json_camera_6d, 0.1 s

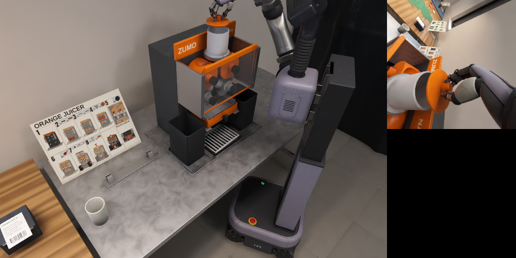R 96 -434 1091, -24 51 82, -95 5 -31, 14, tips 12 25 104, 20 51 105, 4 52 105, -9 37 46. Base. Camera 1775, 0 -74 -68
{"arm": {"position": [0.096, -0.434, 1.091], "rotation": [0.203, 0.857, -0.474, -0.950, 0.054, -0.309], "gripper": 0.014, "thumb": [0.012, 0.025, 0.104], "index": [0.020, 0.051, 0.105], "middle": [0.004, 0.052, 0.105], "ring": [-0.009, 0.037, 0.046]}, "base": [0.000, 0.000, 0.000]}

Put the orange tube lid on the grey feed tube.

{"arm": {"position": [0.096, -0.432, 1.089], "rotation": [0.214, 0.854, -0.475, -0.947, 0.061, -0.316], "gripper": 0.000, "thumb": [0.014, 0.045, 0.096], "index": [0.018, 0.041, 0.101], "middle": [0.004, 0.043, 0.101], "ring": [-0.009, 0.037, 0.046]}, "base": [0.000, 0.000, 0.000]}
